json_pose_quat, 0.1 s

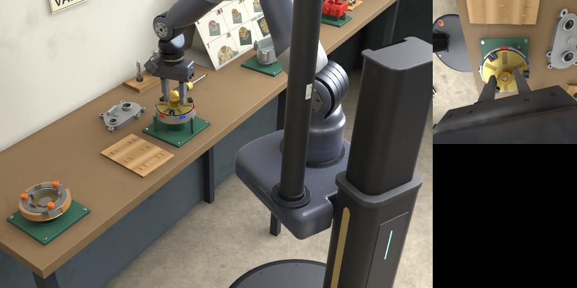R 436 202 104, 0 0 -100, 77 63 0, 39. Base. Camera -786 745 894, 71 -39 -58, -49 -87 -1
{"arm": {"position": [0.436, 0.202, 0.104], "rotation": [0.000, -0.429, -0.903, 0.000], "gripper": 0.039}, "base": [0.000, 0.000, 0.000]}

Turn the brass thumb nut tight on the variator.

{"arm": {"position": [0.436, 0.203, 0.104], "rotation": [0.001, -0.206, -0.979, 0.000]}}
